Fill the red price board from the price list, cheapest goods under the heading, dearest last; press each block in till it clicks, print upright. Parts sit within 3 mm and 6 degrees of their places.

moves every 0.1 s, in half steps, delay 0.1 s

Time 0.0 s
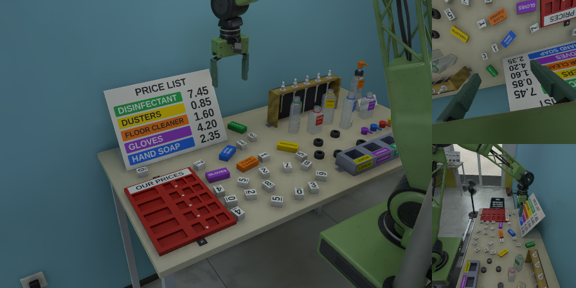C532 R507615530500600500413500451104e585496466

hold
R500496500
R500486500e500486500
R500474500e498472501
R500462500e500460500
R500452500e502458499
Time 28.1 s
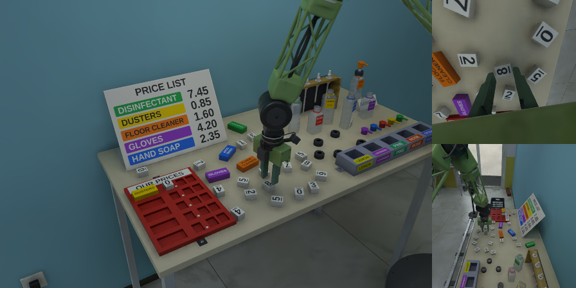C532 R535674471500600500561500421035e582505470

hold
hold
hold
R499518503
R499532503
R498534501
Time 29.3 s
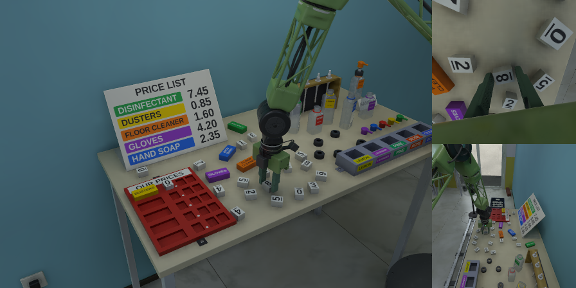C532 R535681471500600500561500421043e578510470

R500500500500502500460
R500500500500500500460
R500500500500500500466
hold
hold
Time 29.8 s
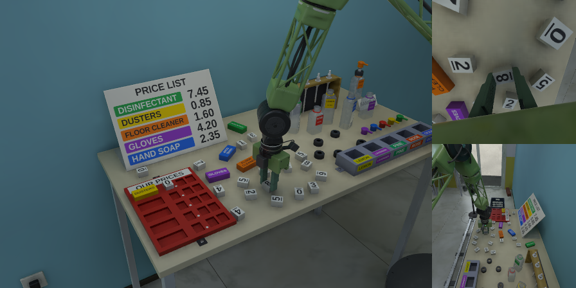C532 R535681471500600500561500420033e578510470

hold
hold
R500484500
R496464500
R477446503
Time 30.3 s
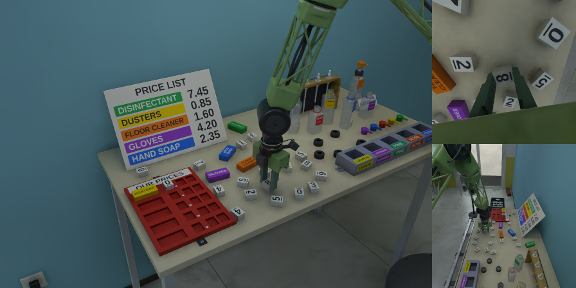C532 R535679471500600500560500420032e578509470

R451444505500502500500
R423460508500504500500
R401480508500506500500
R390496509500506500500
R391500511500506500500
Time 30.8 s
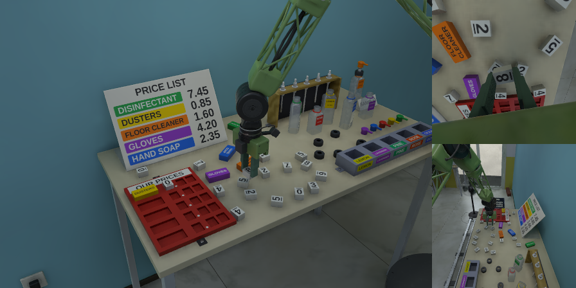C532 R517668472501600500558499418032e580507471

R391500511501508502500
R391502511501508502500
R390502509501508502500
R391500511499506503500
R393504510499506503500
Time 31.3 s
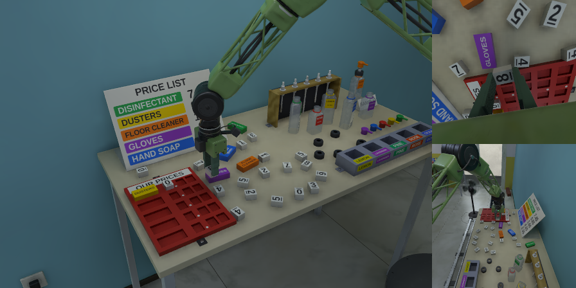C532 R488668475501600500552500415032e569521472

R399508509501506502500
R418518506
R439526504500502500500
R468528503
R489526501
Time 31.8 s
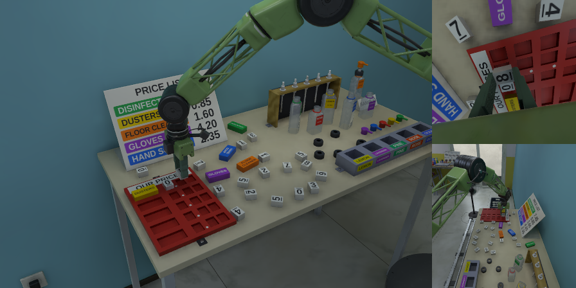C532 R466672477501600500549499413032e558538474

R500514500
R500506500
hold
hold
R500506500
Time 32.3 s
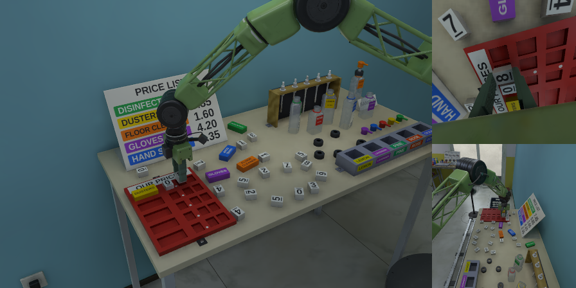C532 R466675477501600500549500413032e557541474

R500514500
R500518500
R500518500
R500522500
R500526500
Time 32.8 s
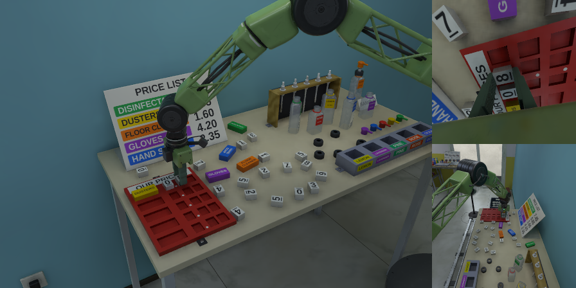C532 R466679477501600500549500413032e556543474

R500528500
R500534500
hold
R500530500
R500516500
R500500500
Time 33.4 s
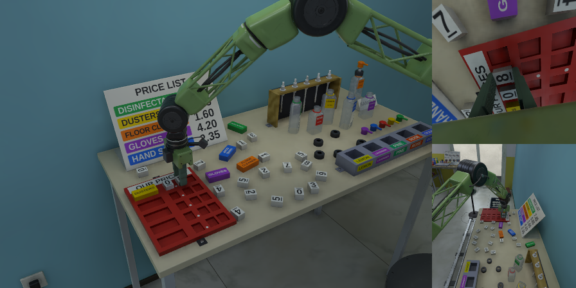C532 R466679477500600500549500413032e555544474

R500498500
hold
hold
R500498500500500500510
hold
hold
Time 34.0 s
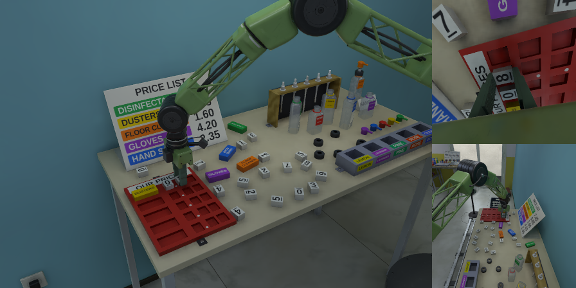C532 R466679477500600500549499413033e556544474

hold
hold
hold
R500484500
R504468500
R529456499500490500500
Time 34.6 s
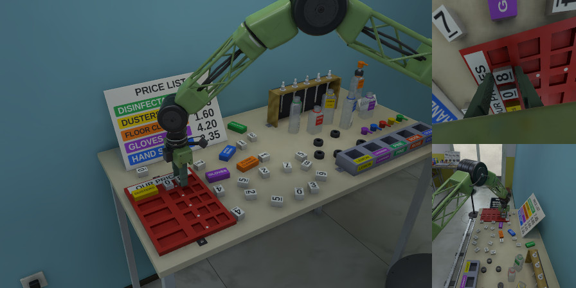C532 R466678477500600500549500413043e556543474

R557458498500478500500
R582468499500466500500
R597482498500456500500
R605496498500452500500
R606498497500452500500
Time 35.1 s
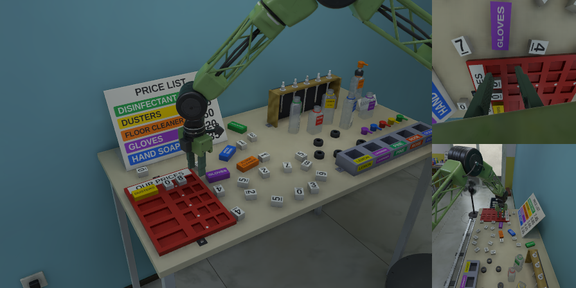C532 R482669477500600500568500427043e566526474

R605500498501452497500
R602504498501452497500
R593512498499458498500
R578518499500468500500
R549524500500482500500
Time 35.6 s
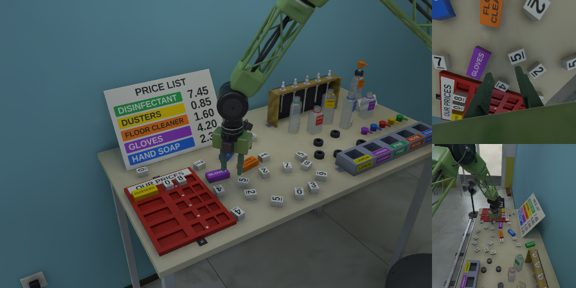C532 R509670476500600500592500462043e576513473

R524522499499492498500
R507516501
hold
hold
R500500500
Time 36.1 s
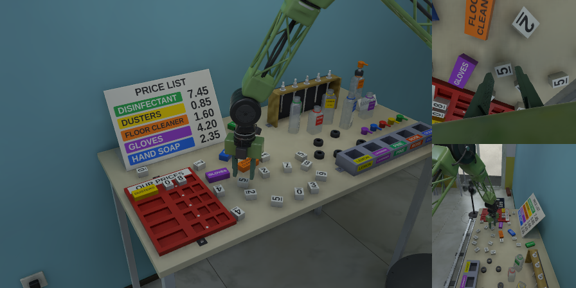C532 R516674476500600500595500470043e576513474

hold
R500508500
R498524501
R498534501
R500530500
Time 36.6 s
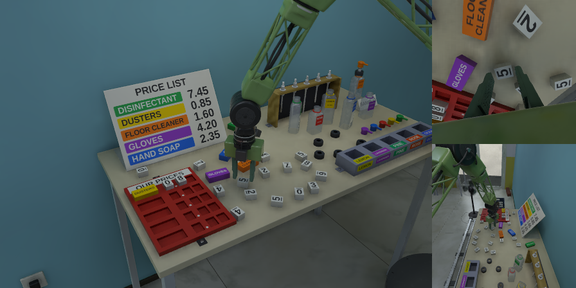C532 R515677476500600500595500470043e575514474

R502518499
hold
hold
hold
R500500500500500500460
R500500500500500500460
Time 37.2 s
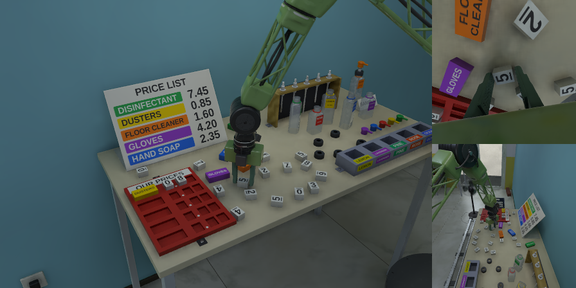C532 R516681476500600500595500470043e572517474

R500500500500500500460
R500500500500500500466
hold
hold
hold
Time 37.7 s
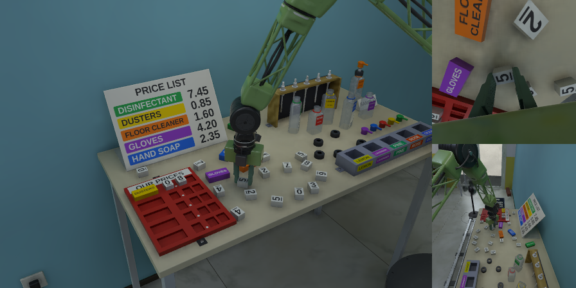C532 R516681476500600500595500470033e572517474

hold
R498484501
R496468500500502500500
R480448501500510500500
R460444505500520500500
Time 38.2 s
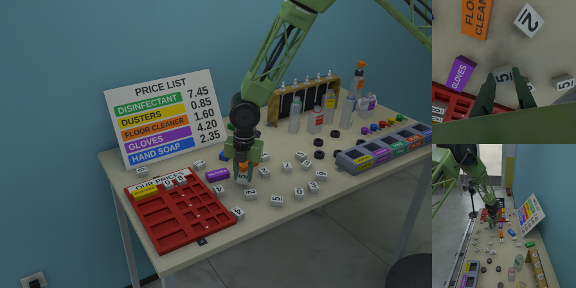C532 R515676476500600500595500469032e574515474

R430458509500536500500
R407478511500550500500
R395494513502556499500
R395500513501556502500
R399504513501556502500
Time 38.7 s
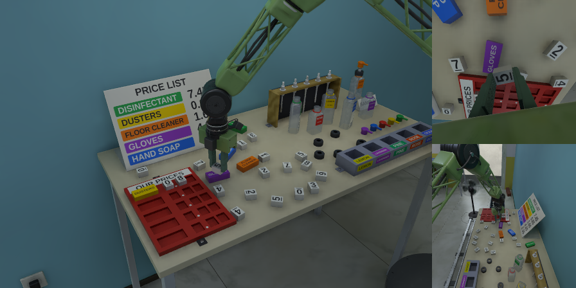C532 R493668479501600500576499434032e572518475

R407510511501552502500
R424520509500536500500
R445526508499520503500
R471528506499510503500
R492522502
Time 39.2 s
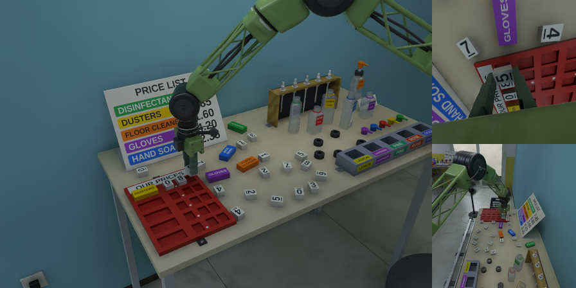C532 R473673482500600500549500413032e562533476

R500512500
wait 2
R500500500
R500502500
R500508500
R500514500
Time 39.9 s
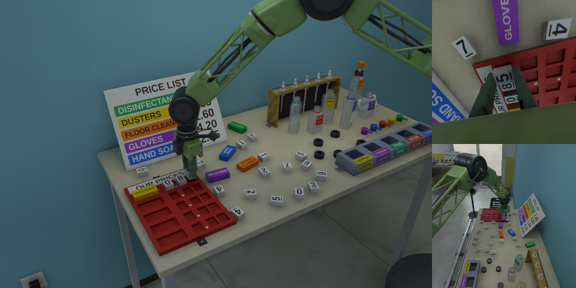C532 R473675482500600500549500413032e560536477

R500518500
R500520500
R500524500
R500526500
R500528500
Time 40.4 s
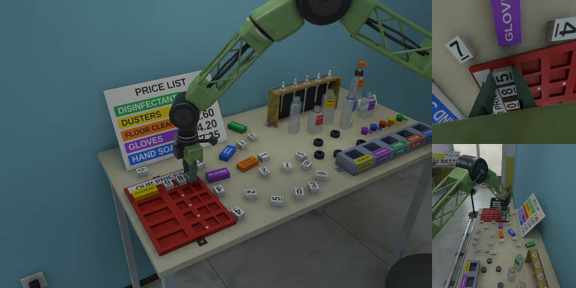C532 R473679481500600500549500413032e559538477

R500532500
hold
R500528500
R500514500
R500500500
R500498500
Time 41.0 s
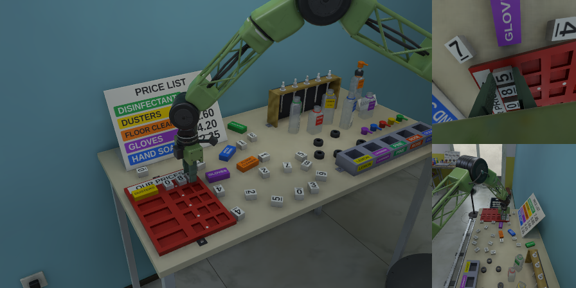C532 R473679481500600500549500413032e558538477

hold
hold
R500498500500500500510
hold
R500498500
hold
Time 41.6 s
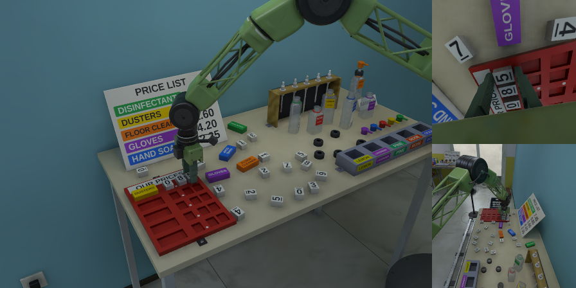C532 R473679481500600499549500413043e559538477

hold
hold
R500484500
R504466503
R529454512500498500500
R557458523502494499500
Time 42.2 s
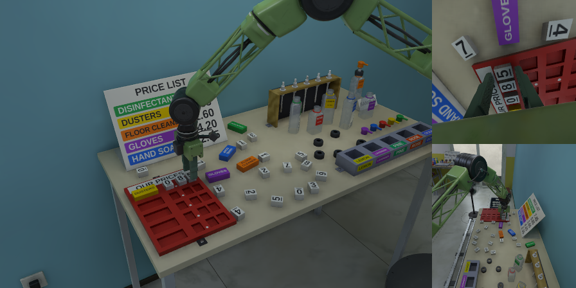C532 R474674482500600500549500413043e560536477

R580468533500490500500
R591484539500488500500
R598496542499488498500
R600500541499488498500
R600502541500490500500
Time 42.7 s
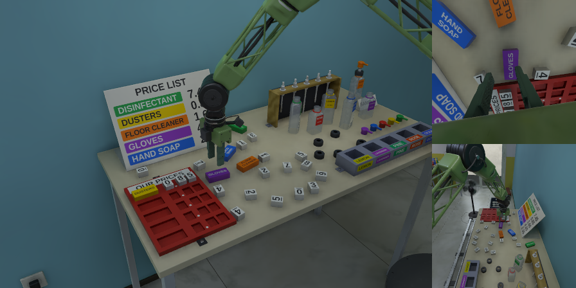C532 R496669491500600500557500418043e571520482

R598504542502490499500
R589508538501490497500
R572518531499492498500
R548524520
R525524510
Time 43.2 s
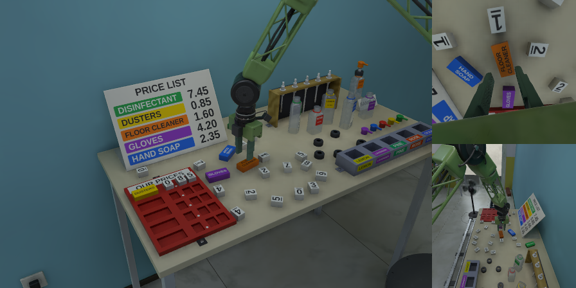C532 R519672501500600500563500423043e579510490

R508516503502498499500
hold
R500500500
hold
hold
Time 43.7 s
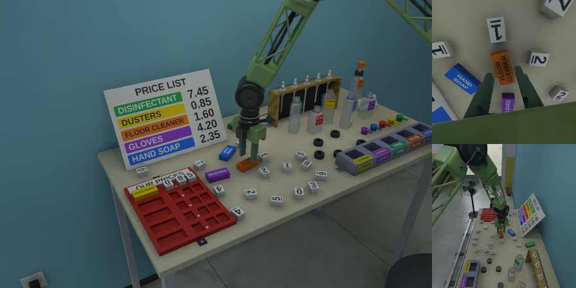C532 R521674502500600500564500423043e579511491

hold
R500516500
R498532501
R498534501
R501522502
R503512501
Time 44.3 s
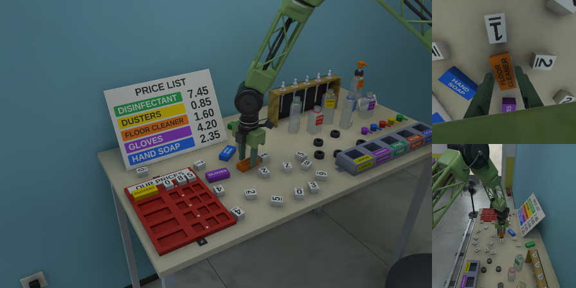C532 R521679502500600500564500423043e576515492

R500506500
hold
hold
R500500500500500500460
R500500500500500500460
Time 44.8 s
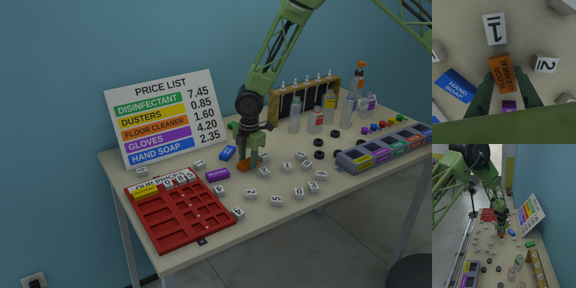C532 R521681502500600500564500423043e575516492

R500500500500500500460
hold
hold
hold
hold
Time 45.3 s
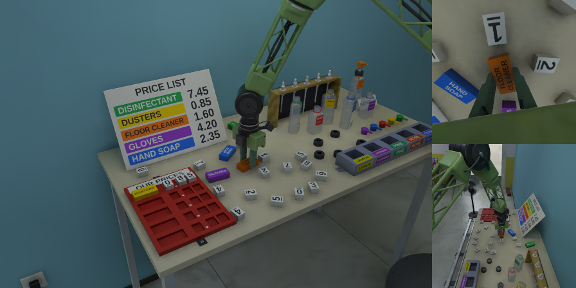C532 R521681502500600500564500423032e575516492

hold
R500482500
R496464497
R482448487
R460446475500502500500
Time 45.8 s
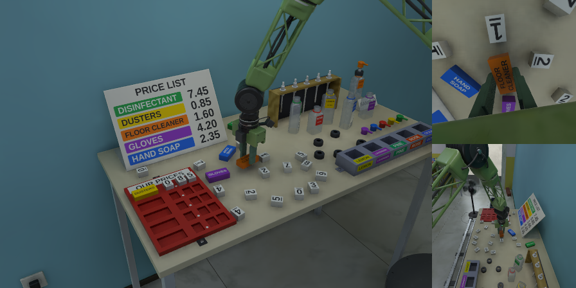C532 R520676501500600500564500423032e577513491

R438460457499504498500
R421478446500506500500
R411496440500506500500
R410498438500508500500
R411502440498508501500
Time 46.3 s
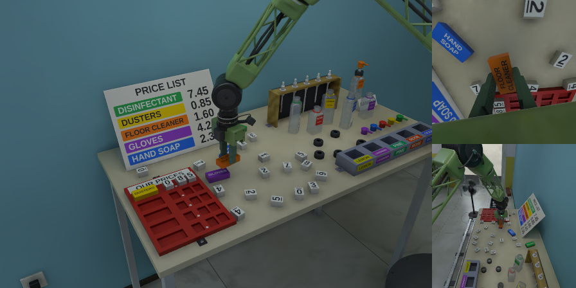C532 R502668489501600500561500421032e575515482

R411502440499506503500
R411500440501506502500
R411500440501508502500
R411504440500508500500
R411500440498506501500
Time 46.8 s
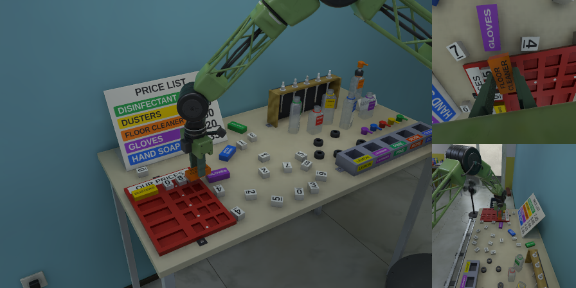C532 R478669473500600500555500416032e565527472

R411500440499506503500
R412502442501508502500
R415504442500506500500
R418510445498504501500
R435516457499504503500
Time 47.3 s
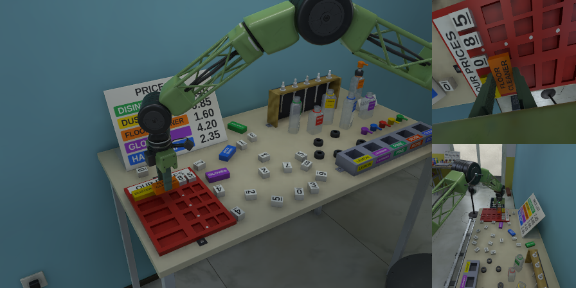C532 R454669457501600500550500414032e555545462

R452524468
R475528481
R490526494
R500514500
R501504502
